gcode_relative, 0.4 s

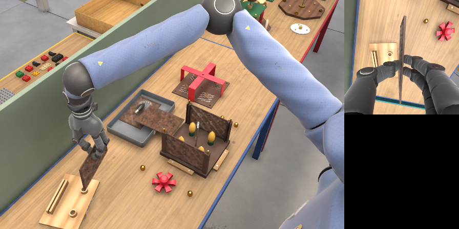R 808 98 241, -5 0 -100, -94 -35 4, 0, tips 0 -12 176, 15 10 178, -15 10 178. Base. Camera 172 504 1161, 41 -56 -72, -79 -61 2

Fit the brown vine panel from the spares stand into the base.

G91 G1 X-49.5 Y-75.3 Z33.1 A0.8 B-0.1 C-2.9 S0.0
